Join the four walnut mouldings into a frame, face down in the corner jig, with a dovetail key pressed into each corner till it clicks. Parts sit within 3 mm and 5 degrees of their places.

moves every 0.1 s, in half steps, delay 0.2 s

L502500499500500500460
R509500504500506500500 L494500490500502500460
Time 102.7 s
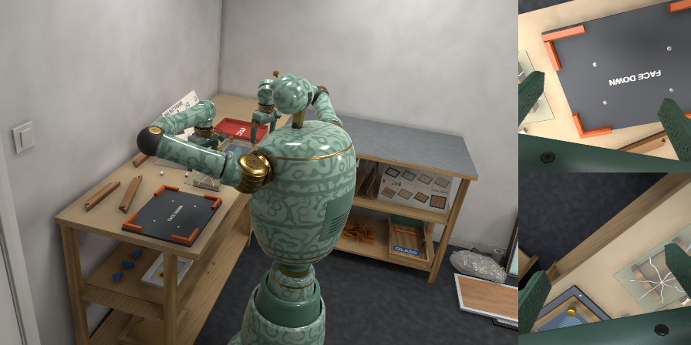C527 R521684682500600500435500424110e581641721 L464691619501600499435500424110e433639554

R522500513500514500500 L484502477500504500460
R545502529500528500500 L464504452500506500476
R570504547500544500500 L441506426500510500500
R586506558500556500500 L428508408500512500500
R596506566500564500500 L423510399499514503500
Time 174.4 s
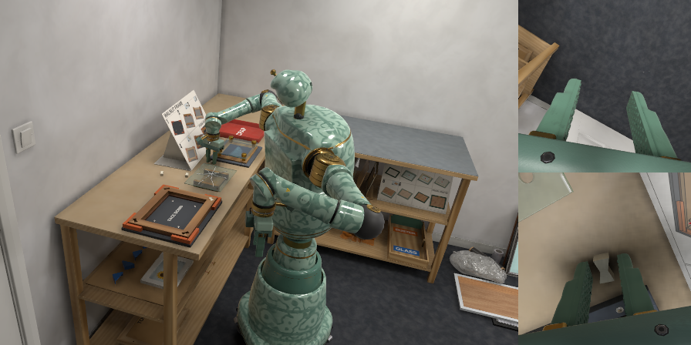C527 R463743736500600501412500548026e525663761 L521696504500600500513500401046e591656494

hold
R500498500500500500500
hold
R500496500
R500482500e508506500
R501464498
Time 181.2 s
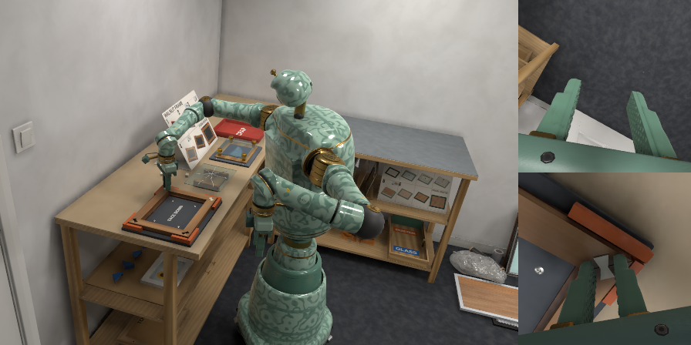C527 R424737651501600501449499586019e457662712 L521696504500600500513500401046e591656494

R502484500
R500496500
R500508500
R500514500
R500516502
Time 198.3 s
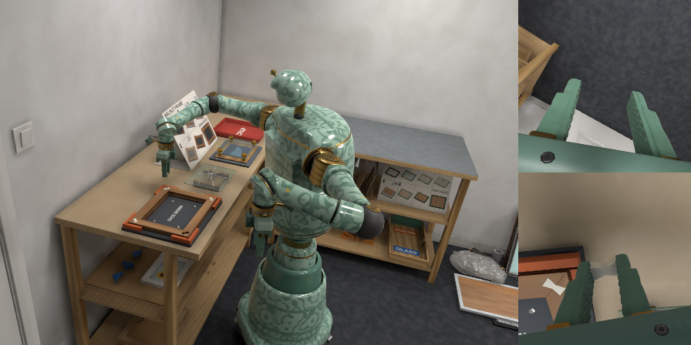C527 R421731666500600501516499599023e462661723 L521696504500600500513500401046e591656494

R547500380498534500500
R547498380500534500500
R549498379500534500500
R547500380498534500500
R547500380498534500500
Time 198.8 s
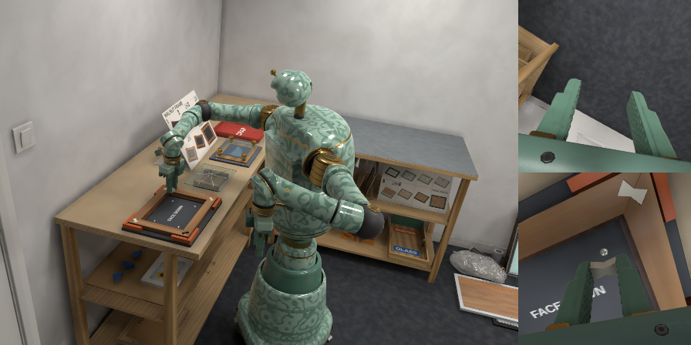C527 R434731633500600501546499589023e454665701 L521696504500600500513500401046e590656494

R547498380498534500500
R549498379498534500500
R547500380499534502500
R544504385500532502500
R540508394498530500500
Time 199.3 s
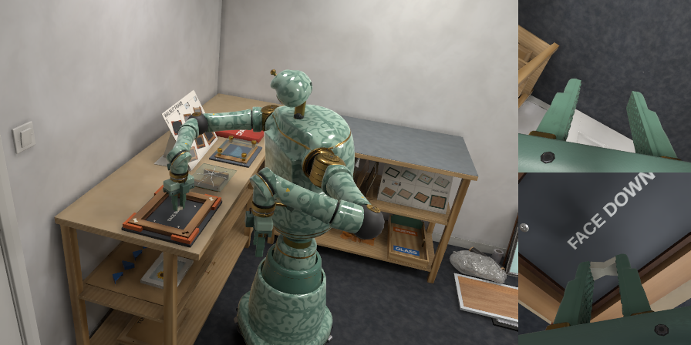C527 R446731600500600500572500570023e453669672 L521696504500600500513500401046e590656494

R530512421498522500500
R519512450498514500500
R507508478
hold
hold
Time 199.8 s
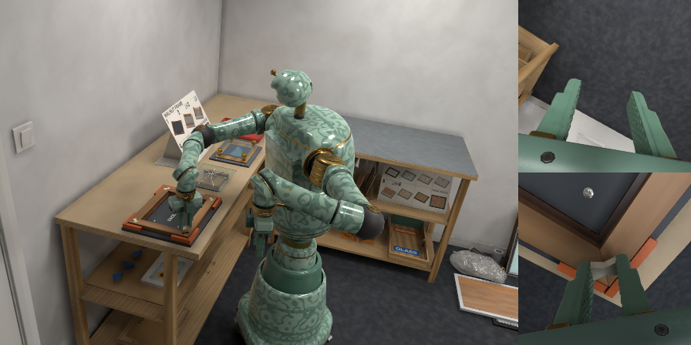C527 R456733576500600501586500551023e461672648 L521696504500600500513500401046e590656494

R500498502
hold
R500504500498502500500
R500508498
R500508498
R500506500
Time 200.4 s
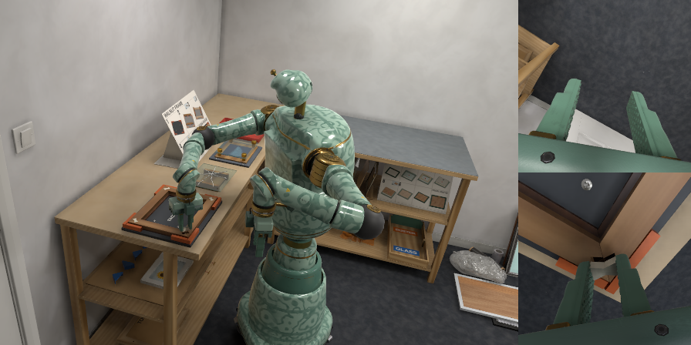C527 R456734575500600500587500550023e461673647 L521696504500600500513500401046e591656494

R500506502
R500508502
R500510500
R502512500
R502508500
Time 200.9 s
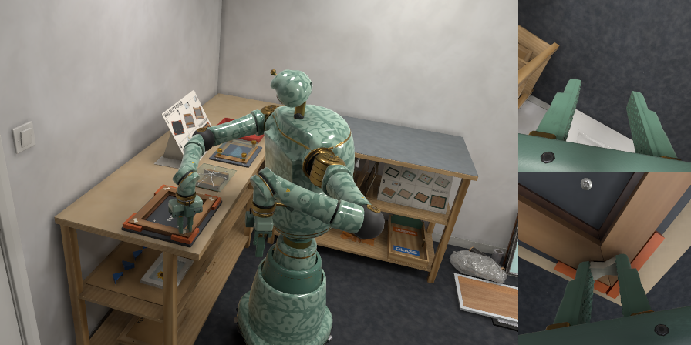C527 R456736575500600499587501550023e462674647 L521696504500600500513500401046e591656494

hold
hold
R500502502
R500500502498500499510
R500500502500500498507
hold
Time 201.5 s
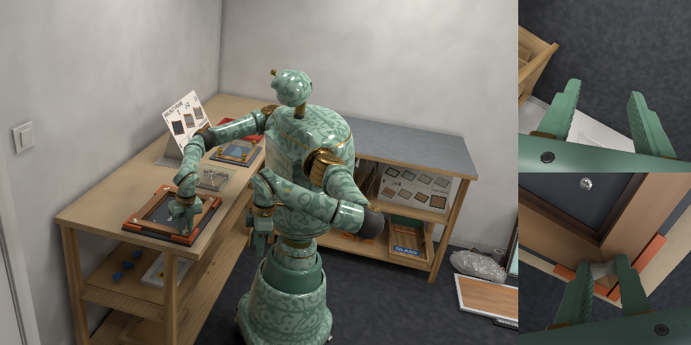C527 R456737575499600499587501550023e462675647 L521696504500600500513500401046e591656494

R502500500500500500500
R502498500
R502488500
R502480500500500500470
R502484500
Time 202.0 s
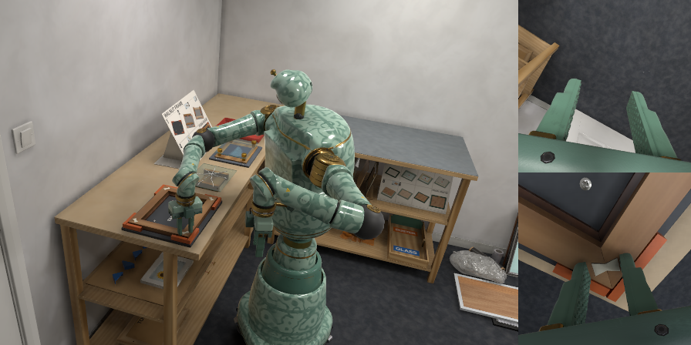C527 R456737575500600499587500550030e462675647 L521696504500600500513500401046e591656494

hold
hold
hold
R500506500
R500514500
R500518502
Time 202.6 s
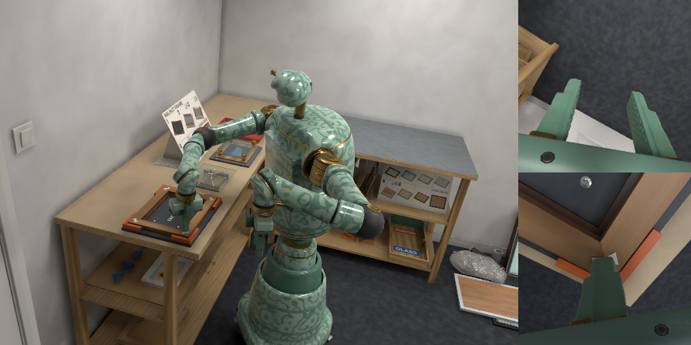C527 R456735575500600499587500550000e461673647 L521696504500600500513500401046e591656494

R500516502
R500514500
R500520500
hold
hold
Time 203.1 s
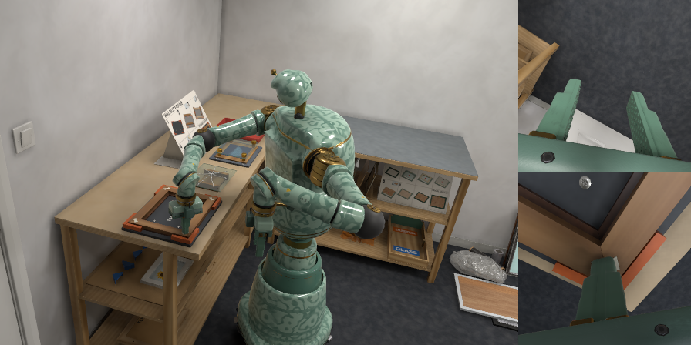C527 R456737575500600499587501550000e462675647 L521696504500600500513500401046e591656494

R500502502
R502484508
R502454526
R502430551500500500540
R501424580500500500540
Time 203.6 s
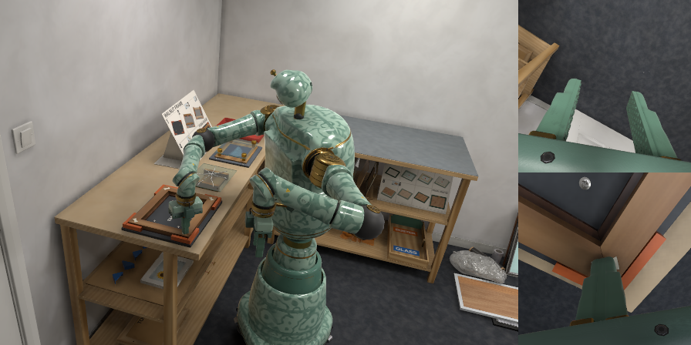C527 R456736575500600499587500550000e461674648 L521696504500600500513500401046e591656494

R501426600500500500540
R502428613502500500530
R501426617
R501426617
R503426616
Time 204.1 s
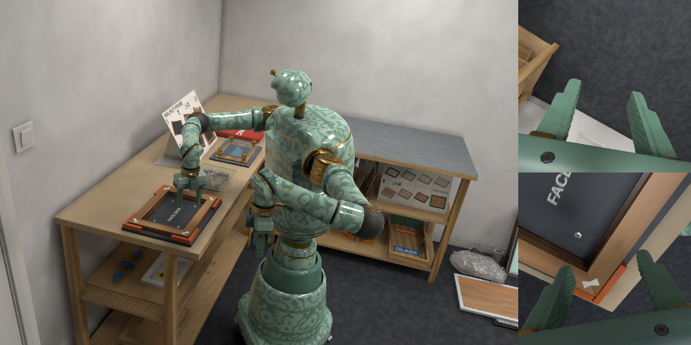C527 R456717596499600498587502550067e453664669 L521696504500600500513500401046e591656494

R504428612
R502432604504500499500
R503448580
R502466551
R502484524
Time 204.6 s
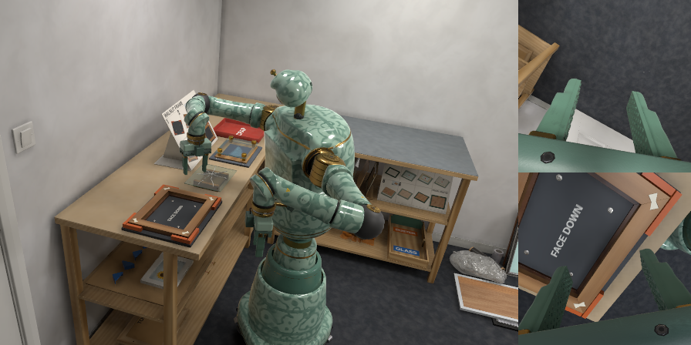C527 R457698626499600499587501550067e453653698 L521696504500600500513500401046e591656494

R500494508
hold
hold
hold
hold
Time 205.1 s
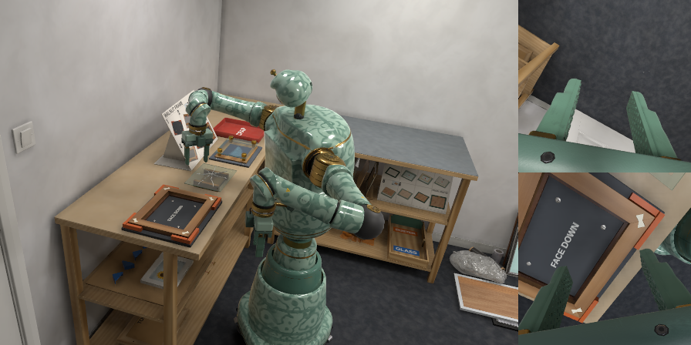C527 R457694632500600500587500550067e455650704 L521696504500600500513500401046e591656494

hold
hold
hold
hold
hold
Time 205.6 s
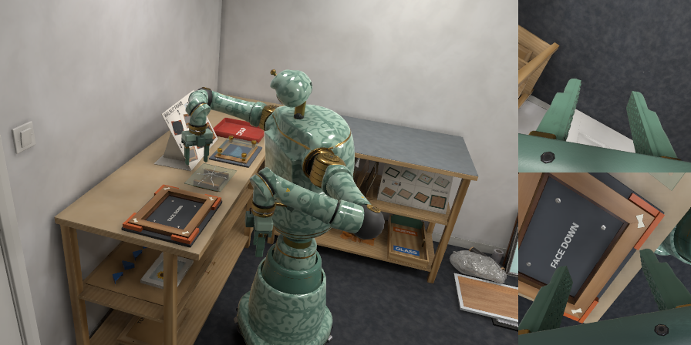C527 R457694632500600500587500550067e455650704 L521696504500600500513500401046e591656494

hold
hold
hold
hold
hold
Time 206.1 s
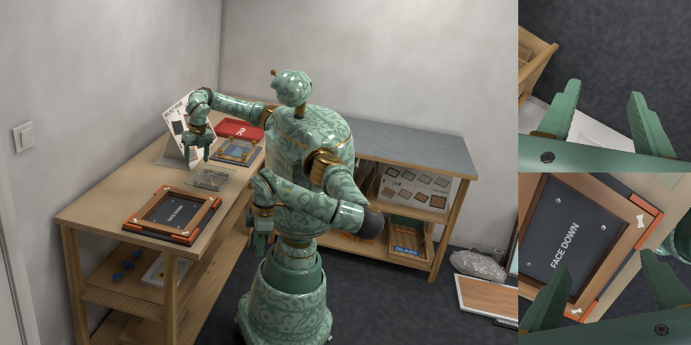C527 R457694633500600500587500550067e455650704 L521696504500600500513500401046e591656494

done
